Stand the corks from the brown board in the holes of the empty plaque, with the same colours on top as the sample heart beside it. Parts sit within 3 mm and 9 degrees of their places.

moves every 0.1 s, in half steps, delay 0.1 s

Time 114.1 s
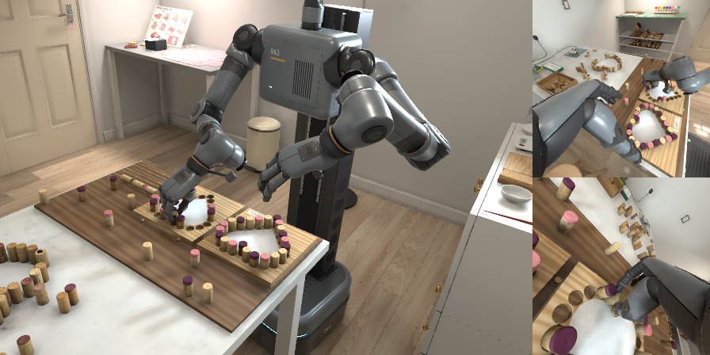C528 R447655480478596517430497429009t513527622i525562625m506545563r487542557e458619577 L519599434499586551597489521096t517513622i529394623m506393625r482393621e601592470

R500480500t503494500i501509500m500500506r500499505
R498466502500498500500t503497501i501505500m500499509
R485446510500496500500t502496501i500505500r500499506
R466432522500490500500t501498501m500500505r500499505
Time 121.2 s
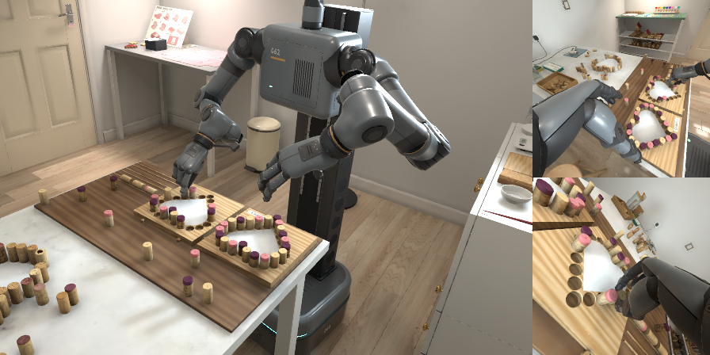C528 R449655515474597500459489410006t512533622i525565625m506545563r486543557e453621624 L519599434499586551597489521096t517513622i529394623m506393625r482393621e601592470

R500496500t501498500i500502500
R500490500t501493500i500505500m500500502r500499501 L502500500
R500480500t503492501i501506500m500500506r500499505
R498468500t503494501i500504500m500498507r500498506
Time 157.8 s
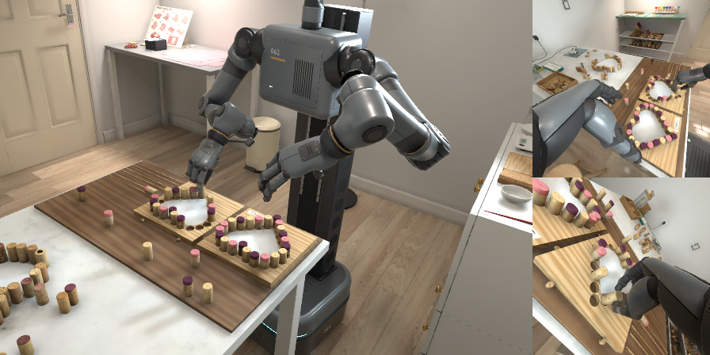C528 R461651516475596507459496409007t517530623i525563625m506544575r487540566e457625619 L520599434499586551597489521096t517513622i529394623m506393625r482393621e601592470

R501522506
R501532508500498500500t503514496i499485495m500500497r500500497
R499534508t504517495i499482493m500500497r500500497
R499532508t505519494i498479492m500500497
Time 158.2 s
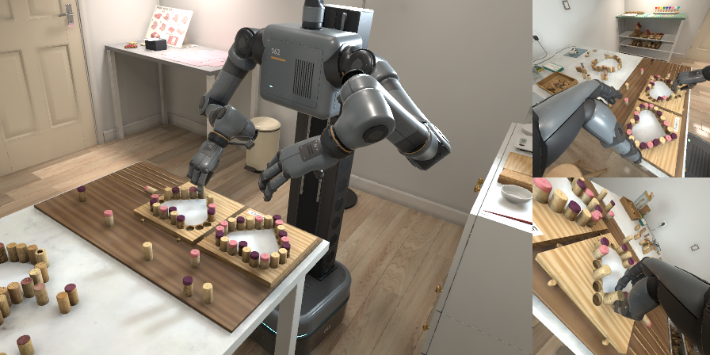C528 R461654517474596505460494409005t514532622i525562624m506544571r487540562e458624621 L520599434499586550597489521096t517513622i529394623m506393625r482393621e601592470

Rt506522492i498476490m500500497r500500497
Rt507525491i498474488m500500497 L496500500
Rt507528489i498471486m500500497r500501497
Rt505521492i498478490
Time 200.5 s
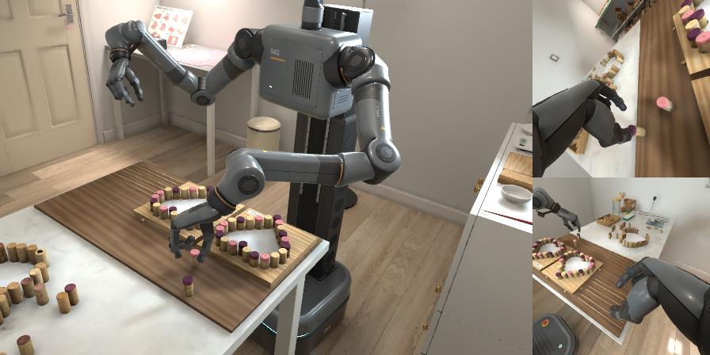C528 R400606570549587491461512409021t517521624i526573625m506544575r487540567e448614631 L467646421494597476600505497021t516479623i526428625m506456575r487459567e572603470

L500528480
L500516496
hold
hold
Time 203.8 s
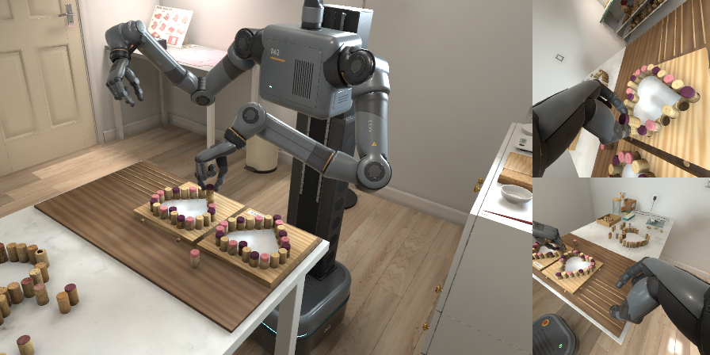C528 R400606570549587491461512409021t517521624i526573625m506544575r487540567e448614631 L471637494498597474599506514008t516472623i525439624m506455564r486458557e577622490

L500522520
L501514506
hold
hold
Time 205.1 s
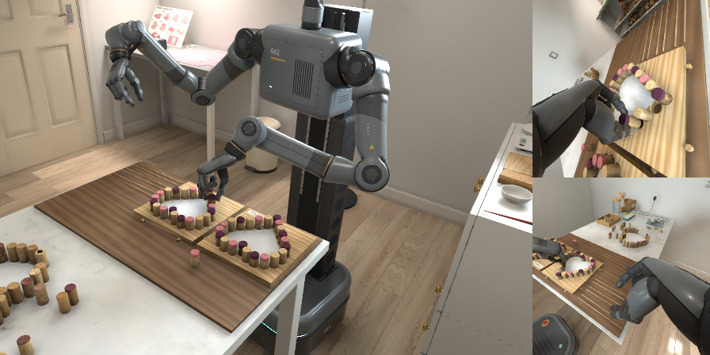C528 R400606570549587491461512409021t517521624i526573625m506544575r487540567e448614631 L470650499498597475599505515008t516472623i525439624m506455564r486458557e580624494

L500514500
L500516500
hold
L500504500
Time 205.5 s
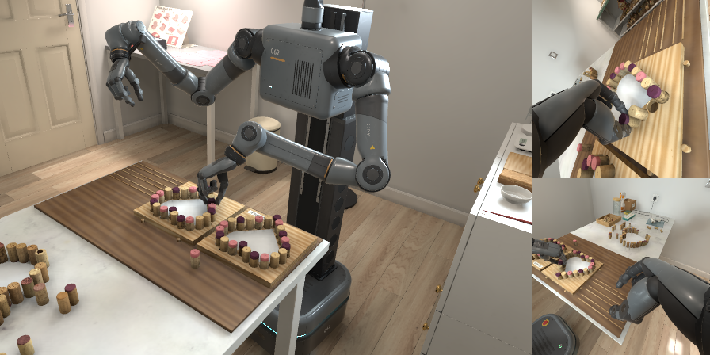C528 R400606570549587491461512409021t517521624i526573625m506544575r487540567e448614631 L470653498498597475599505515008t516472623i525439624m506455564r486458557e581625494

hold
hold
Lt502493499i499507498
L500498498t501498500i500502500
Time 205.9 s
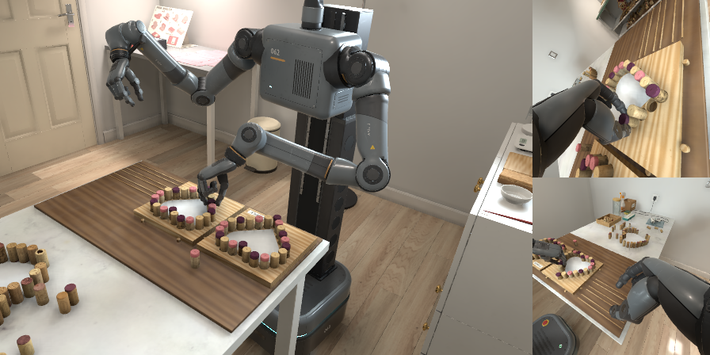C528 R400606570549587491461512409021t517521624i526573625m506544575r487540567e448614631 L470653498498597475599506515008t516472623i525439624m506455564r486458557e581625494

Lt500501500i500499500
L500498500t500501500i500499500
L500498500t500502500i500498500
L500494500t500502500i500498500
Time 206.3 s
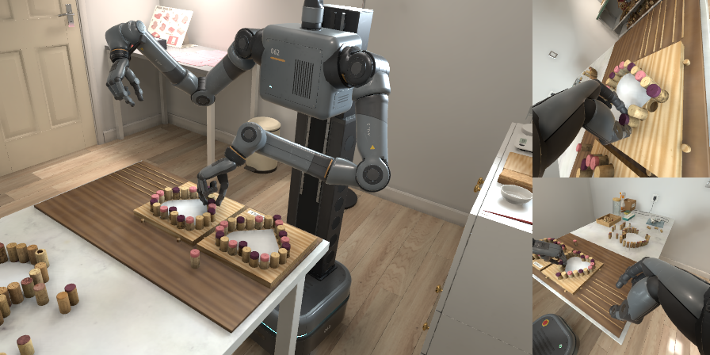C528 R400606570549587491461512409021t517521624i526573625m506544575r487540567e448614631 L470653498498597475599506515011t516474623i525437625m506455564r486458557e581625494

L500482500t500504500i500496500
L500468498t500501500i500497500m500501503r500501502
L500452482500498500500t501505500i501493500m500501506r500501505
L497446460t501503500m500502507r500502508
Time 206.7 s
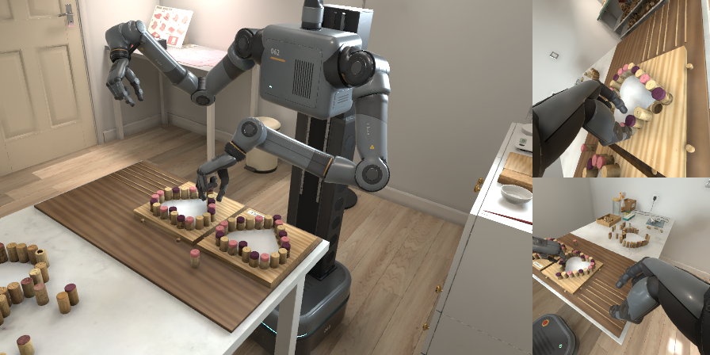C528 R400606570549587491461512409021t517521624i526573625m506544575r487540567e448614631 L470646497498597475599506515016t516476623i525433625m506456567r487459559e579624493

L497464426500496498500i500495500m500500507
L495486396500496500500m500500505r500501505
L493498376500494500500
L495500372500494500500m500500502r500500502
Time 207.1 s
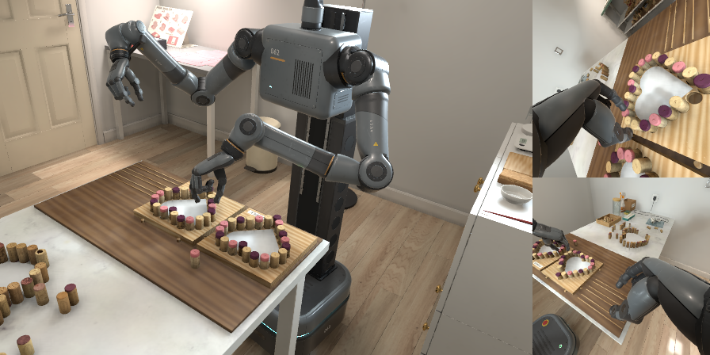C528 R400606570549587491461512409021t517521624i526573625m506544575r487540567e448614631 L469642476500597475598505518020t517479623i526428625m506456574r487460566e579619486

L495500372500494500500
L493504374498494502500
L494518388498494502500
L497532410
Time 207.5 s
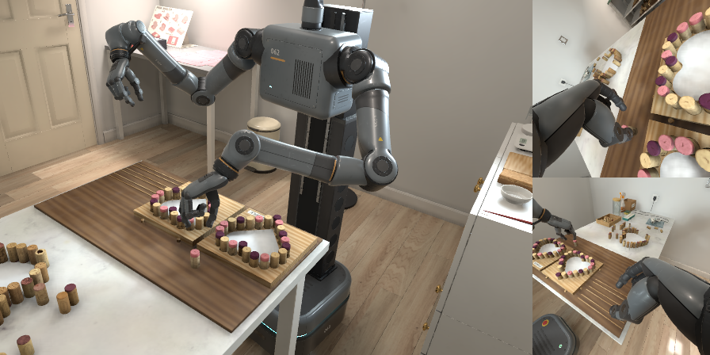C528 R400606570549587491461512409021t517521624i526573625m506544575r487540567e448614631 L468644449501597475597505522020t517479623i526428625m506456575r487460567e578614480

L497534446500498500500
L499528478
L500514496
hold
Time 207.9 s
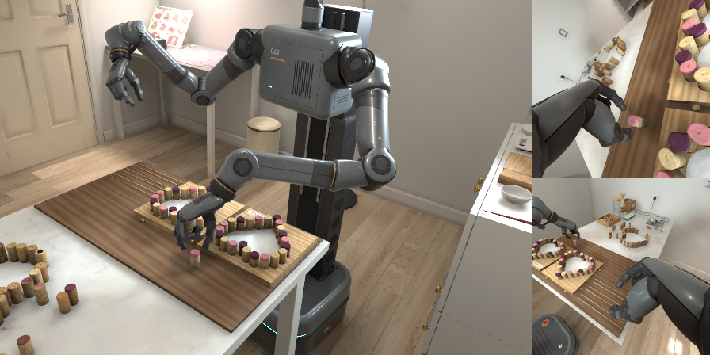C528 R400606570549587491461512409021t517521624i526573625m506544575r487540567e448614631 L467650442501597475597505523020t517479623i526428625m506456575r487460567e576613479

hold
L502502500
hold
L500506502498500500500
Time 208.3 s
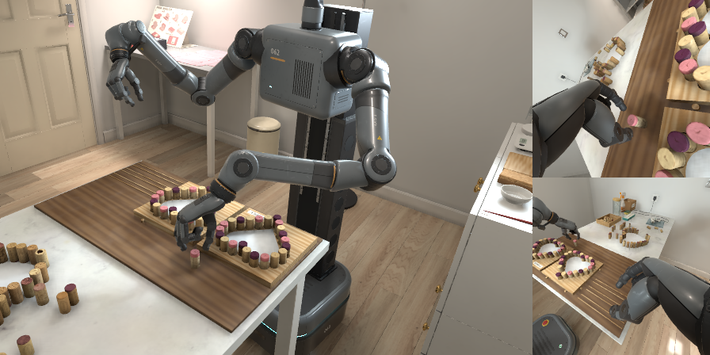C528 R400606570549587491461512409021t517521624i526573625m506544575r487540567e448614631 L467650442501597475597505523020t517479623i526428625m506456575r487460567e576613479

L498512504t500498500i500502500
L498518504t500496500i500505500
L500520502t500496500
L500518500t500496500i500505500
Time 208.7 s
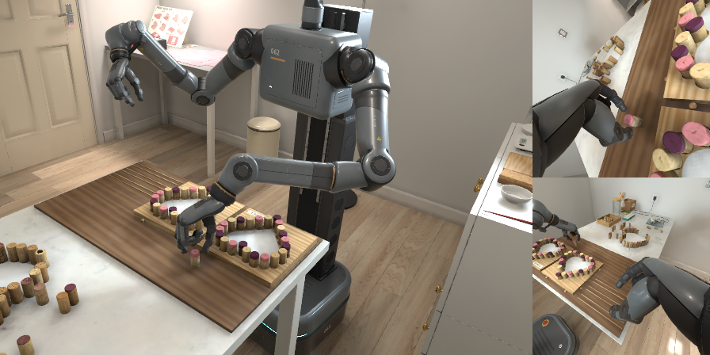C528 R400606570549587491461512409021t517521624i526573625m506544575r487540567e448614631 L467654442501597474597505523015t517476623i525432625m506456575r487460567e576614480

L500512500t500497500i500505500
L500506500t500497500i500505500
Lt500497500i500505500
Lt500497500i500505500
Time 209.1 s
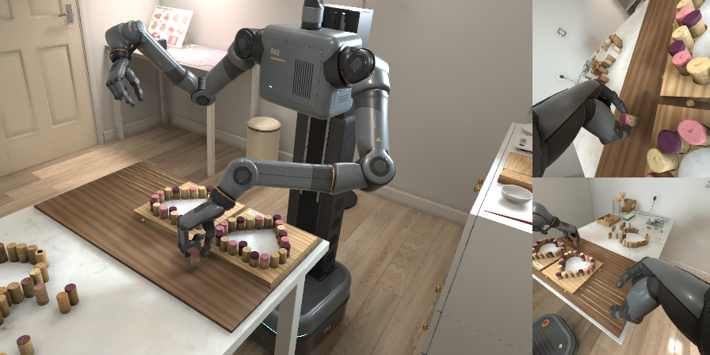C528 R400606570549587491461512409021t517521624i526573625m506544575r487540567e448614631 L467655442501597474597505523010t517473623i525437625m506456575r487460567e576615481

Lt500501500i500501500
L500498500t500496499i500505498m500500499r500500499
L500484504t500492498i499508497m500500497r500500497
L501466512500498500500t501489498i499509497
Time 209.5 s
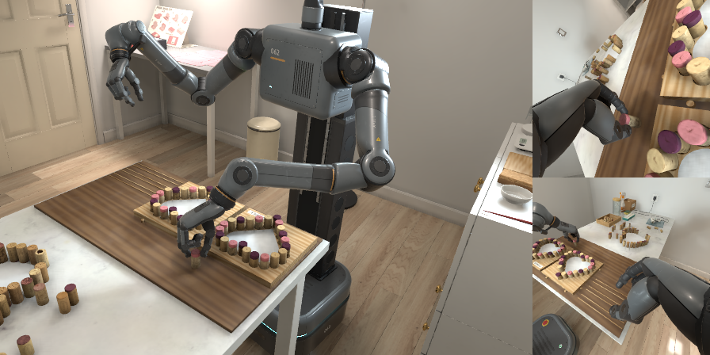C528 R400606570549587491461512409021t517521624i526573625m506544575r487540567e448614631 L467654442501597474597505523009t516473623i525439625m506456574r487460566e577615481

L501440538500494500500m500500497r500500497
L500424568500492500500t502490498i499510497m500500497r500500497
L501430593500490498500m500500497r500500497e493506507
L501446609500488498500m500500497r500500497e488512514
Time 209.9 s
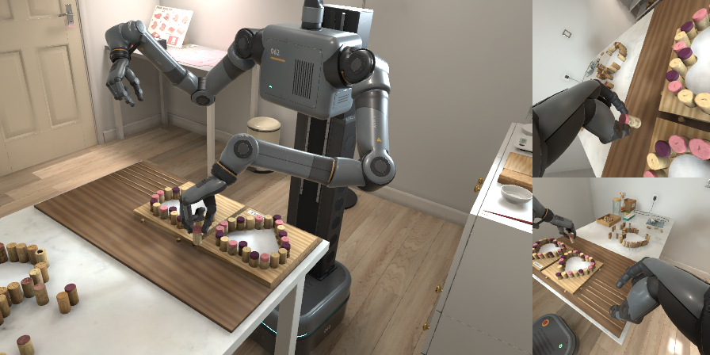C528 R400606570549587491461512409021t517521624i526573625m506544575r487540567e448614631 L468640456502597474596505529007t516471623i525439625m506456570r487460562e576615481

L502470615500488500500
L502490617500488500500m500500497r500499497
L502500617500488498500
L502502615500488498500
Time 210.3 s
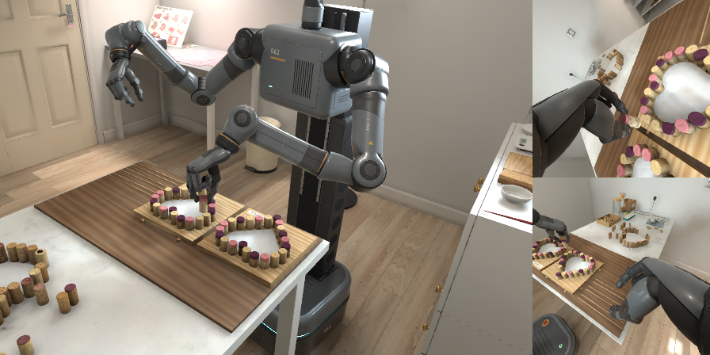C528 R400606570549587491461512409021t517521624i526573625m506544575r487540567e448614631 L468636481504597474593506537007t516471623i525439625m506456567r487459558e572621488

L502500615500488500500t503490498m500500497r500499498
L502502613502488500500
L502510597502490500500
L501520576500492500500m500499499r500499499
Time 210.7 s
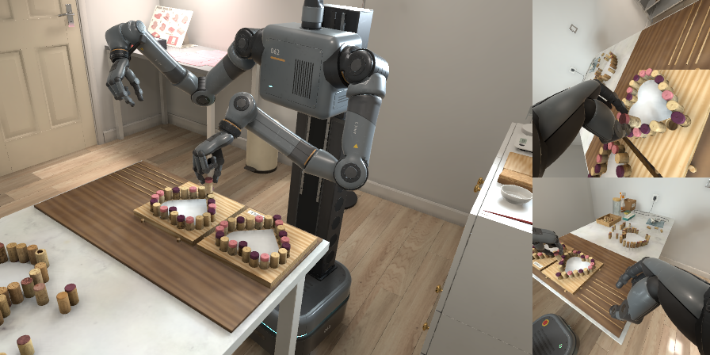C528 R400606570549587491461512409021t517521624i526573625m506544575r487540567e448614631 L469636504506597475589506546007t517471623i525439625m506456564r487458557e565626498

L502524548500494498500
L500522520
L500514504
hold
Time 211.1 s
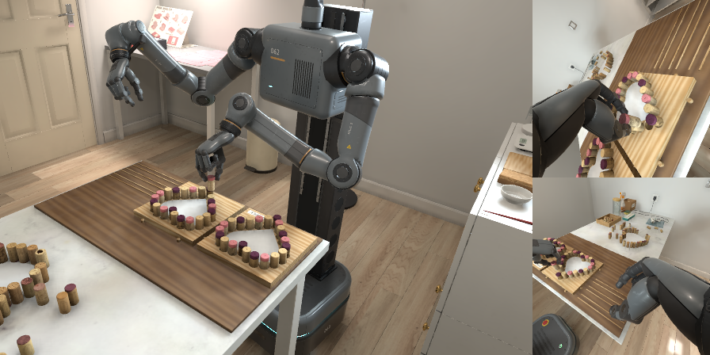C528 R400606570549587491461512409021t517521624i526573625m506544575r487540567e448614631 L469641511508597475588505548008t517471623i525439625m506455563r486457556e564628501

L500500500
Le499498492
L500500500
hold
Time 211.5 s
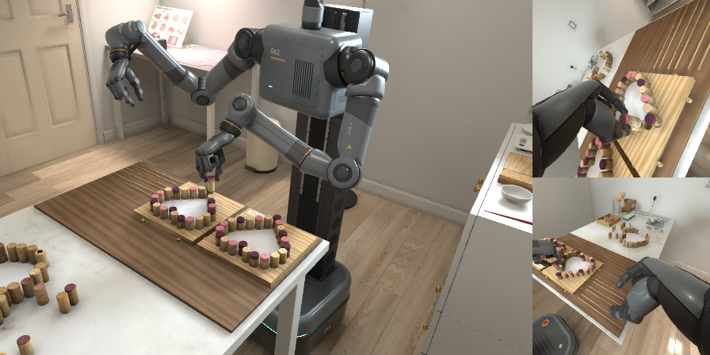C528 R400606570549587491461512409021t517521624i526573625m506544575r487540567e448614631 L469641511508597475588505548008t517471623i525439625m506455563r486457556e564627500

hold
L500508500
L498518500
L498530500
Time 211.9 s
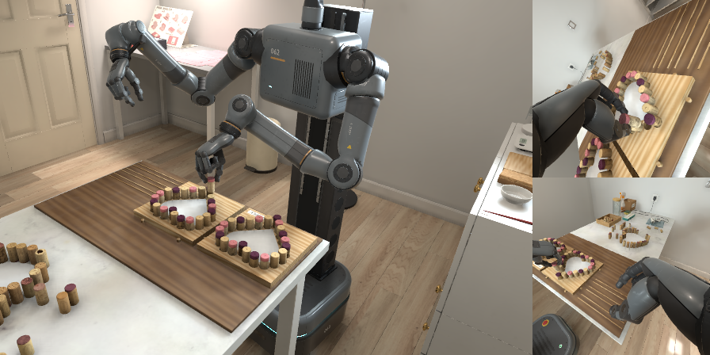C528 R400606570549587491461512409021t517521624i526573625m506544575r487540567e448614631 L469643511508597476588505548008t517471623i525439625m506455563r486457556e564627500

L498538500
L500532500
L500522500
L500516500
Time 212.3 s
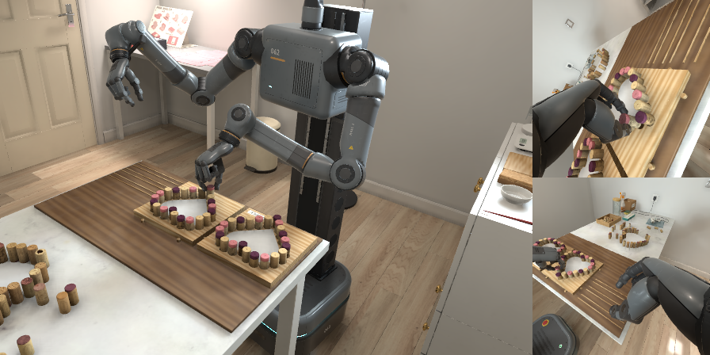C528 R400606570549587491461512409021t517521624i526573625m506544575r487540567e448614631 L468649511508597476588505548008t517471623i525439625m506455563r486457556e566628501

L500514500
L502514500
L502516500
L500510500
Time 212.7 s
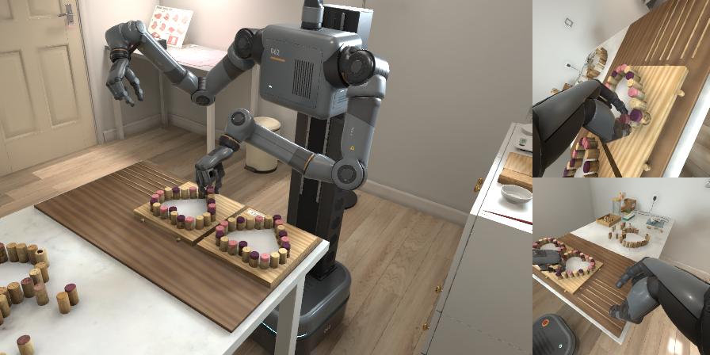C528 R400606570549587491461512409021t517521624i526573625m506544575r487540567e448614631 L469653511508597476588505548008t517471623i525439625m506455563r486457556e568628501

hold
hold
Lt502493498i499508497
L500498500t501498499i500503499
Lt500501500i500499500
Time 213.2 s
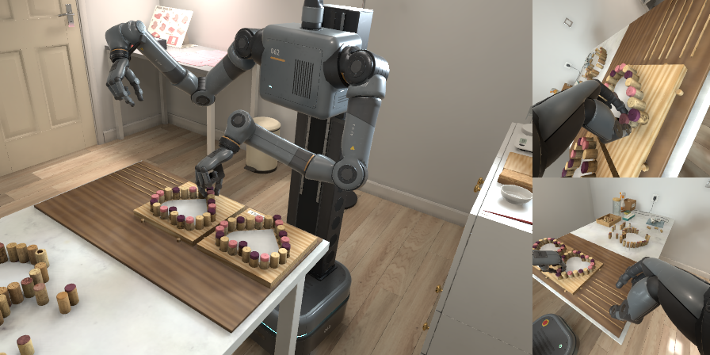C528 R400606570549587491461512409021t517521624i526573625m506544575r487540567e448614631 L468653511508597476588505548009t517472623i525439625m506455563r486457556e568628501

L500498500t500501500i500498500
L500496500t500501500i500498500
L502494500t500502500i500498500
L504482498t500505500i501494500m500500502r500501502
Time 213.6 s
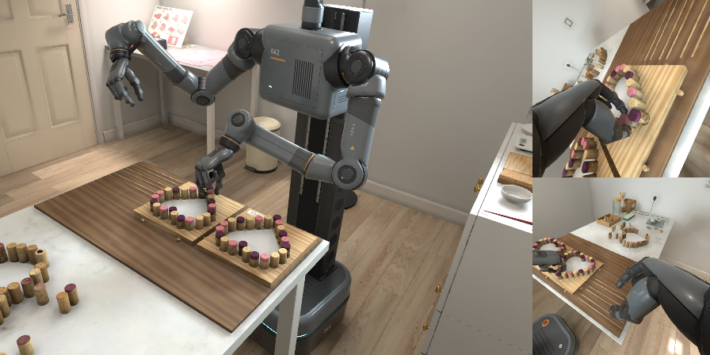C528 R400606570549587491461512409021t517521624i526573625m506544575r487540567e448614631 L469652511508597476588505548012t517474623i525436625m506455563r486457556e568628501

L507466491t500503500i500496500m500501505r500501505
L519442474t500506500i501493500m500502507r500503506e504490479
L535422453t500503500m500501507r500502506
L547410436m500500506r500501505
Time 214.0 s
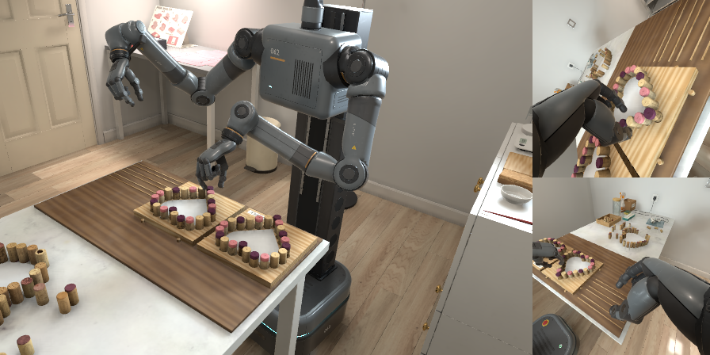C528 R400606570549587491461512409021t517521624i526573625m506544575r487540567e448614631 L473640505507597476588505548020t517479623i526429625m506457570r487460562e569626497

L555414425m500499504r500500504
L561430420m500499503
L559450422r500500502
L550476431m500500501
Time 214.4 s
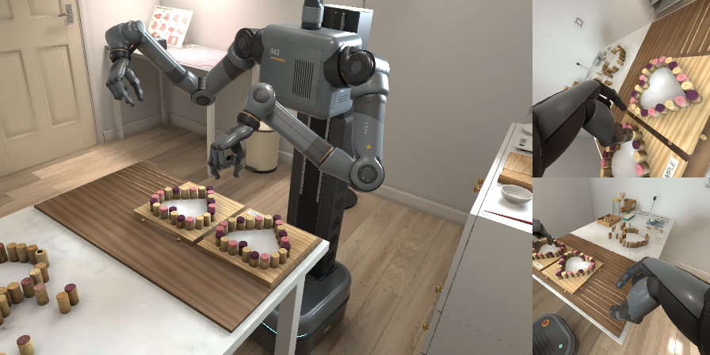C528 R400606570549587491461512409021t517521624i526573625m506544575r487540567e448614631 L485625488507597476588505548021t516480623i526428625m506456574r487460566e579623492

L540496445
L524508465
L510510485
L503508496
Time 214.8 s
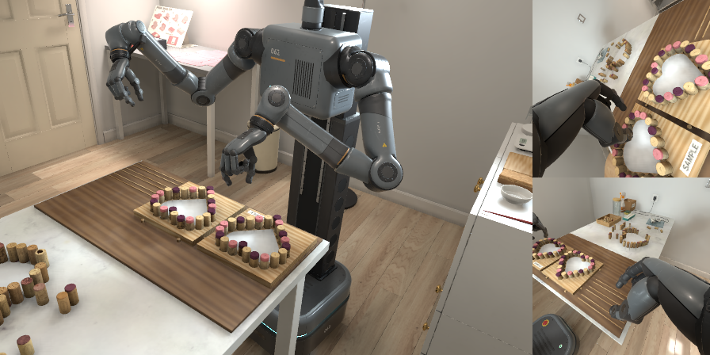C528 R400606569549587491461512409021t517521624i526573625m506544575r487540567e448614631 L491626480508597476588505548021t516480623i526428625m506456575r487460567e587622491

L500502500
hold
L500500500
hold
